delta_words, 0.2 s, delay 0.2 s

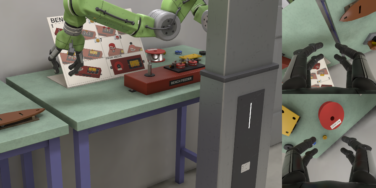R 118 420 2164, -21 92 33, -96 -26 12, 67, tips 19 -41 147, 18 41 147, -18 42 147, -18 -42 147. L -261 418 1456, -27 91 30, -95 -22 -20, 30, tips 18 23 146, 18 -23 146, -18 -23 147, -18 23 147. Base. Camera 569, 0 33 94, 100 0 0

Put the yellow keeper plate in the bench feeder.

R right 39 down 24 near 15 tipnear 8 cw 13 open 1t500500500i500500500m500500500r500500500 L right 0 close 1t500500500i500501500m500501500r500500500 B500500500
